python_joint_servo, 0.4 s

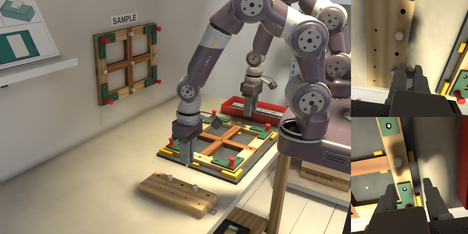R joints -8 18 26 121 0 15 7, 347 -150 87, 0 0 -100, 0 -100 0, 46. L joints 27 10 39 106 -1 25 -26, 345 333 98, 0 0 -100, 0 -100 0, 14. Torso joints 708. Base. Camera -148 1135 647, 51 -76 -40, -83 -56 2
right.servo_j([-0.131, 0.308, 0.448, 2.115, 0.004, 0.269, 0.126])
right.gripper.move(0.046)
left.servo_j([0.463, 0.180, 0.681, 1.841, -0.014, 0.440, -0.450])
left.gripper.move(0.014)
torso.move(0.708)
base.move(0.000, 0.000, 0.000)

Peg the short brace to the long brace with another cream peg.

right.servo_j([-0.131, 0.306, 0.449, 2.116, 0.006, 0.268, 0.123])
left.servo_j([0.146, 0.151, 0.712, 1.898, 0.004, 0.387, -0.150])
left.gripper.move(0.000)
